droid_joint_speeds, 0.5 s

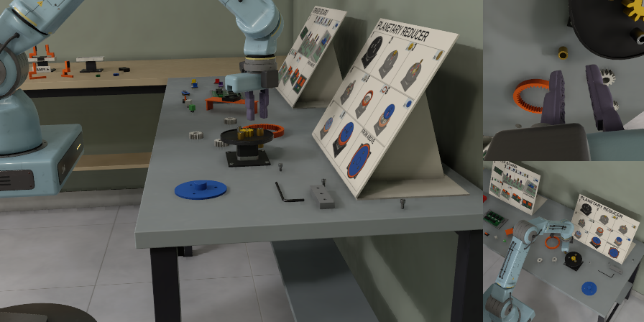R joints -4 41 -13 94 -3 54 34, 612 -45 80, 0 0 -100, -88 -47 0, 22. Torso joints 416. Camera 469 -1267 349, 8 95 -29, 100 -9 -2

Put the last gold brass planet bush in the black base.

[-0.17, 0.13, -0.21, -0.03, 0.26, -0.05, 0.72, 0.70, 0.000]
